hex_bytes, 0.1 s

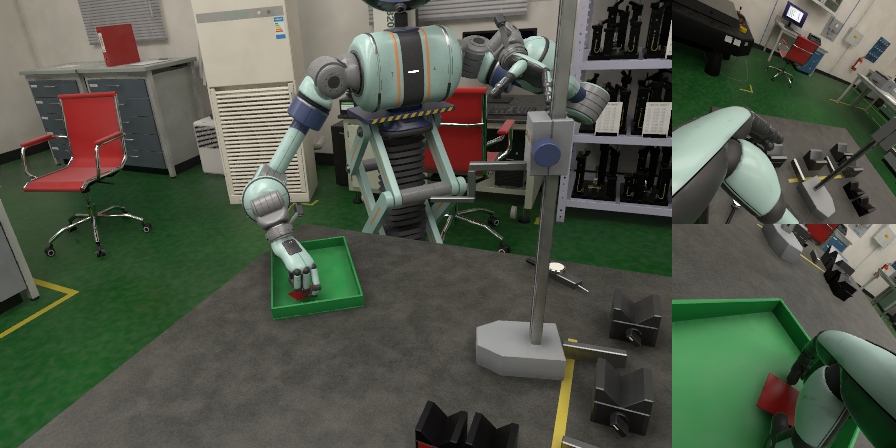R -129 611 957, -4 100 -3, 60 0 -80, 22, tips 17 21 107, 17 71 108, 6 45 65, -10 42 58. L 380 231 1072, -53 51 -68, -83 -14 54, 96, tips 15 12 123, 21 -106 124, 4 -106 125, -13 -107 122. Camera 617, -4 42 91, 100 9 0

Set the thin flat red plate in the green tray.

7FF7FD810800800800EE6800800800800800800800800800800800800800800800800800800000800800800800800800800800800800800800
